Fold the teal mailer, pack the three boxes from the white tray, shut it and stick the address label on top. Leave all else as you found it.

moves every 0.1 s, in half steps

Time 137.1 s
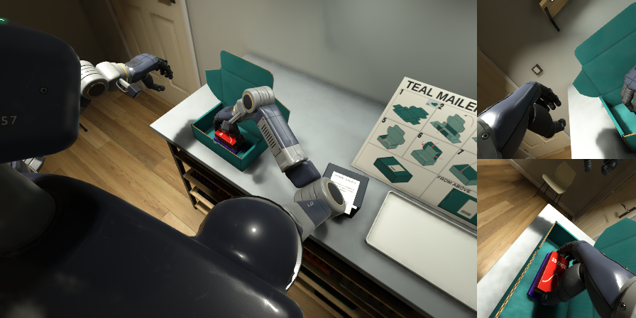C553 R487658395500600500425500566088t515494624i521597625m504597625r487597621l473591609e546632317 L439617415527587542453550427028t515475624i521432626m504432625r488431621l472429609e353625343

Rt500497500i500504500m500504500r500504500l500504498
Ri500504500m500504500r500504500l499509496
Rl499508496
Rl499507497
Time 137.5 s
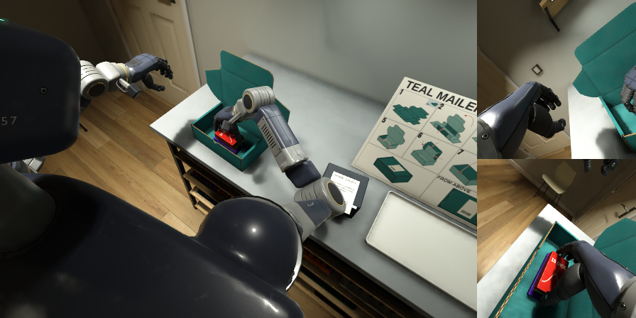C553 R487658395500600500425500566095t515492624i521602625m504601625r487602621l473597606e546632317 L439617415527587542453550427028t515475624i521432626m504432625r488431621l472429609e353625343

Rl499505498
hold
Rl500502499
hold
R500492498
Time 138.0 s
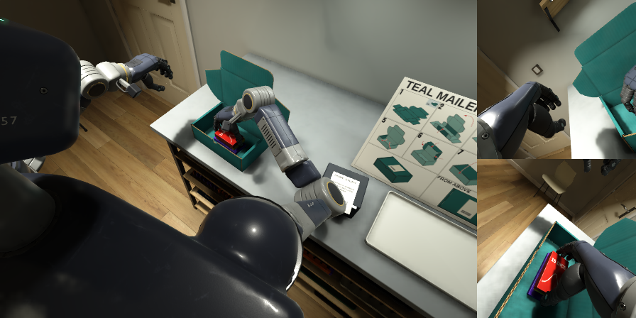C553 R487658395500600500425500566095t515492624i521602625m504601625r487602621l472601604e546632317 L439617415527587542453550427028t515475624i521432626m504432625r488431621l472429609e353625343

R500460498
R501428494e512462521
R510422477e521464510
R524436458t500505500i500495500m500495500r500495500l500497502e525482490
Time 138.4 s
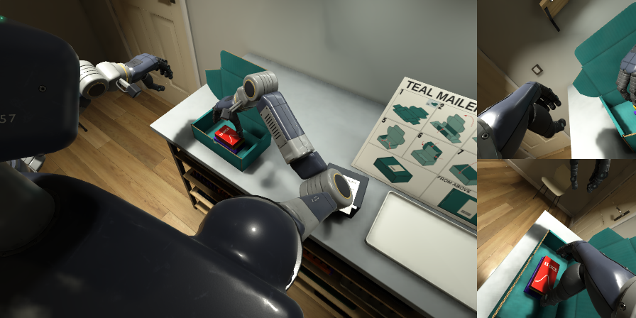C553 R489644392500600500425500566094t515492624i521601625m504601625r487602621l472601604e548627319 L439617415527587542453550427028t515475624i521432626m504432625r488431621l472429609e353625343

R540460437t500513500i500487500m500487500r500487500l500490504e531504463
R553480420500502502500t500513500r500487500e536520437
R570490414504508504500t500512500i500489500m500488500r500487500l500493503e534534415
R584492415506514505500t500513500i500488500m500488500r500488500l500489502e527540398
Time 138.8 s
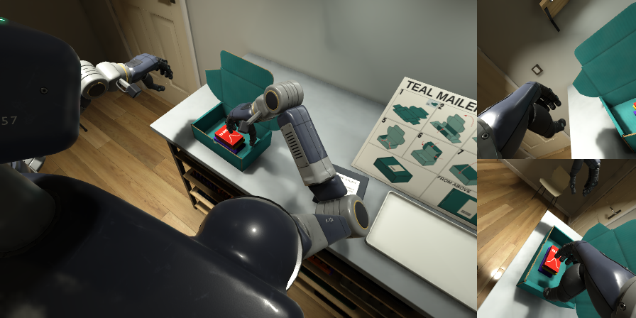C553 R502640375498600503427497569064t515507624i521586625m504586625r487586621l472591609e556631306 L439617415527587542453550427028t515475624i521432626m504432625r488431621l472429609e353625343

R590490418505518507500t500513500i500488500m500488500r500488500l500485501e517540393
R592488418505518507500t500512500i500488500m500488500r500488500
R591488420507518507500t500510500i500488500m500488500r500489500l500491499
R589480424507518507500t500508500i500495500m500495500r500495500l500496500
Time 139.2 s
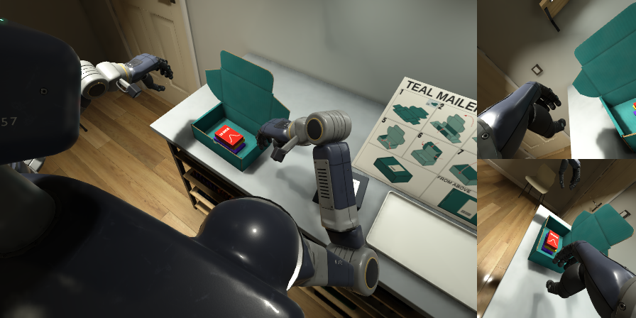C553 R522637358494599510438489578034t515522624i521571626m504571625r487571621l472574609e557640282 L439617415527587542453550427028t515475624i521432626m504432625r488431621l472429609e353625343

R567450442507520507500t500502500i500495500m500495500r500496500l500495500
R543416464507524507500t500503500e528470480
R513394491507522507500t501507498i500494499m500497499e549442514
R489394509507518507500t500502500i500499500m500499500e551432537
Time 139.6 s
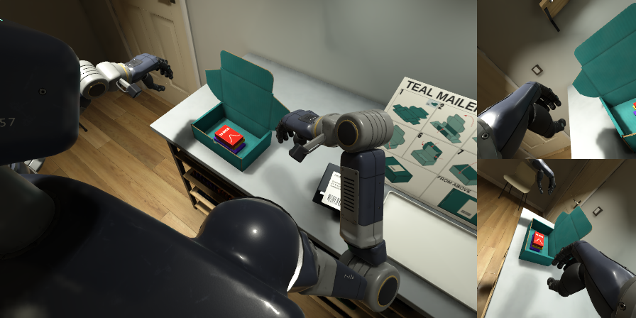C553 R529618353491598517452481586024t515527624i521566625m504567625r487568621l472571609e561635276 L439617415527587542453550427028t515475624i521432626m504432625r488431621l472429609e353625343

R485434511
R494478503
Ri500501500
hold
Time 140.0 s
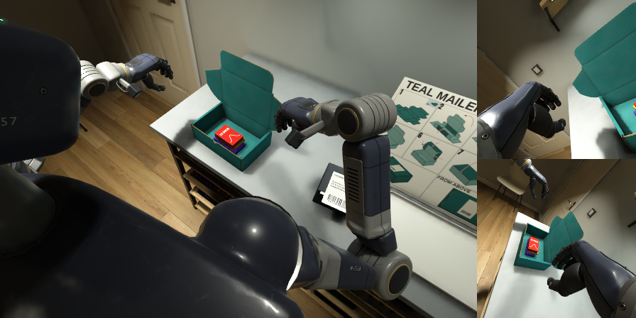C553 R527613354490598518455479587027t515526624i521567625m504568625r487568621l472571609e565629280 L439617415527587542453550427028t515475624i521432626m504432625r488431621l472429609e353625343

B500501499
B499506492
R498498500 B498517479
B498529465
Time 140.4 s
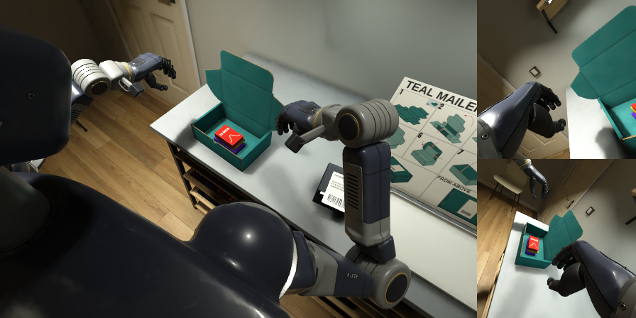C553 R528613352490598519457479588027t515525624i521568625m504568625r487568621l472571609e563629277 L442617416528587541451550428028t515475624i521432626m504432625r488431621l472429609e352625346

B498540452
B497548442
B497554434
B498558430
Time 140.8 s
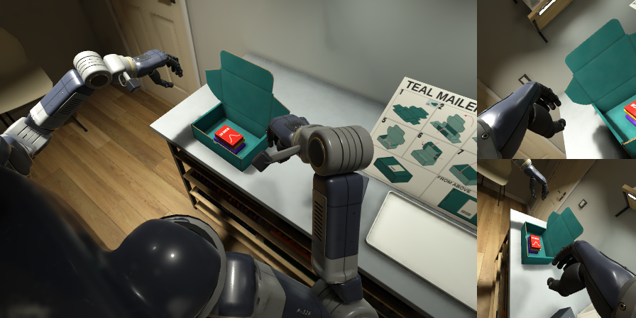C553 R519613339495598520475479595027t515525624i521568625m504568625r487568621l472571609e543629261 L447617419536587535438550439028t515475624i521432626m504432625r488431621l472429609e347625365

R500500498 B498558429
B498556431
B498551437
B498543446
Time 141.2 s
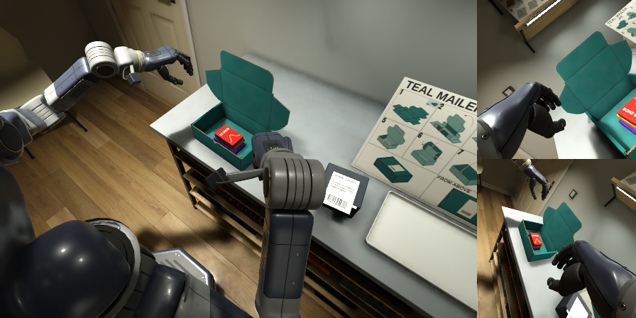C553 R509613329499598521495479598027t515525624i521568625m504568625r487568621l472571609e516629247 L455617422542587527427550453028t515475624i521432626m504432625r488431621l472429609e346625389

B498534458
B498523471
B499511486
hold
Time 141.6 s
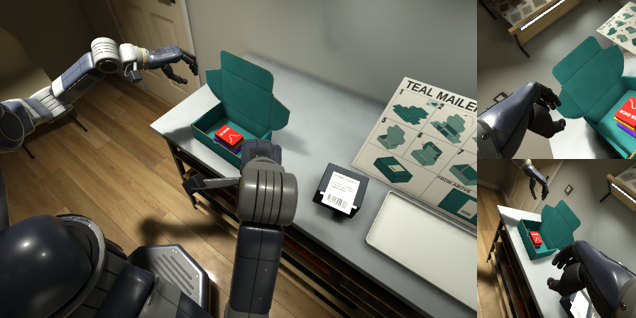C553 R505613326501598521502479598027t515525624i521568625m504568625r487568621l472571609e503629242 L458617422544587524424550458028t515475624i521432626m504432625r488431621l472429609e348625400

hold
hold
hold
hold
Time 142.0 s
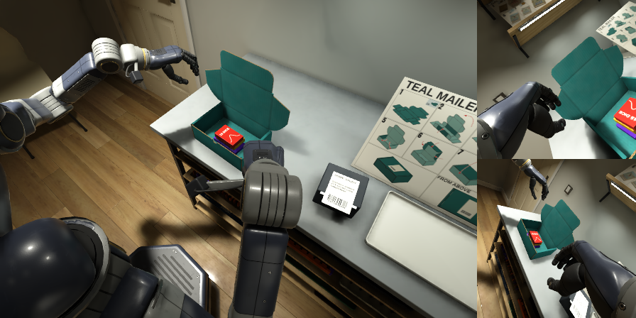C553 R506613325500598521502479598027t515525624i521568625m504568625r487568621l472571609e504629242 L458617421544587524424550458028t515475624i521432626m504432625r488431621l472429609e348625399

R502476546504510498500m500501500r500501500 L497520492499524510500t501499500i500501500r500501500l500501500
R512454591508522497500 L498540482498546520500t501494499i500504499m500501500
R512446612510526495500 L497548484498552522500t501497500i500502500l500501500
R510444611512526495500 L498548482498554522500t500501500i500499500
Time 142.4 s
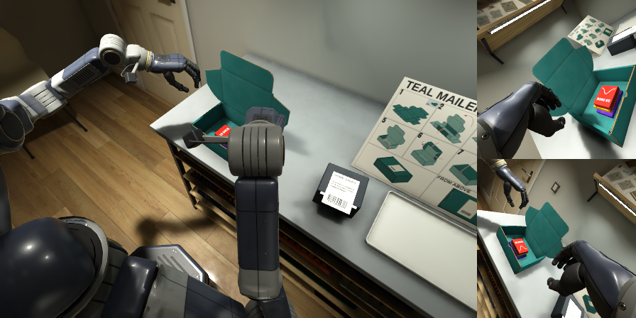C553 R508605341505597525514475596028t515525624i521568625m504569625r487569621l472571609e512620253 L458624418538592512410540481022t515471624i521435625m504432625r488432621l472429609e345621401

R510444609512526495500 L498544480498556520500
R512444610512526495500e527436587 L498544476498556520500i500499500
R512444610515526493500e516434590 L500546478500554522500
R510444609515526493500e506438595 L500548480500552522500
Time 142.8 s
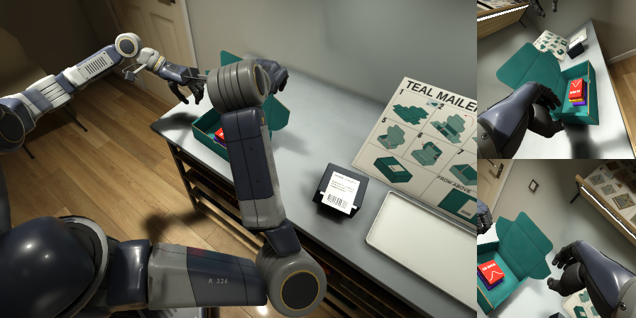C553 R512592369515594532532465588028t515525624i521568625m504569625r487569621l472571609e518606272 L457636413522597497406522524026t515474624i521433625m504433625r488432621l472430609e350618404

R504450613512528495500e498442596 L499554484499536514500
R496460616512528495500 L499556490499518506500
R480478617515528493500 L496538496
R464494615515528493500
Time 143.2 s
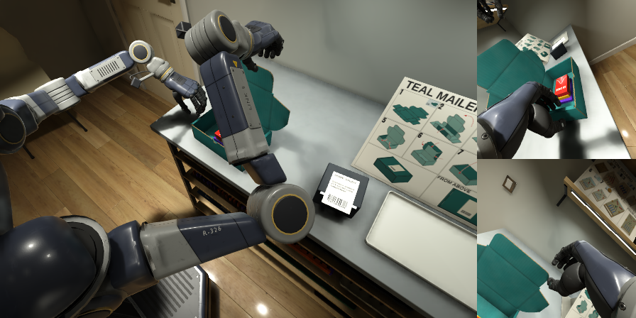C553 R511585391524591535546458578028t515526624i521568625m504569625r487569621l472571609e515595294 L457646411517598493409518536026t515474624i521433625m504433625r488432621l472430609e355620404

R454508614513528493500e449480604
R453516604512524495500e443480595
R468512563508516497500 L500498498500500502500
R488504519504506498500 L500498496
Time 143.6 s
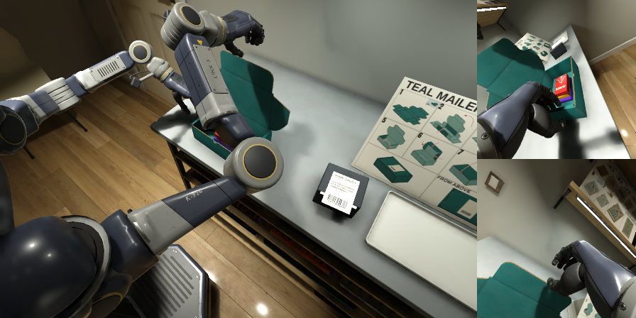C553 R502588413533587537557451566028t515526624i521568625m504569625r487569621l472571609e504591313 L457646412516598493408518536026t515474624i521433625m504433625r488432621l472430609e355621404

hold
hold
R500500496
hold
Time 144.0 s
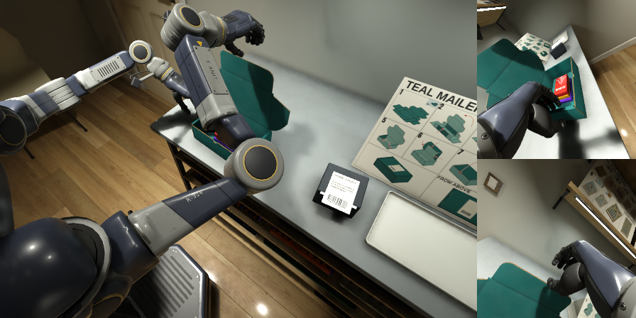C553 R502588412533587537557450565028t515526624i521568625m504569625r487569621l472571609e504591313 L457646411516598493408517536026t515474624i521433625m504433625r488432621l472430609e355621404

L500500500
R500500498 L502498500
hold
R500500496 L500498498
hold
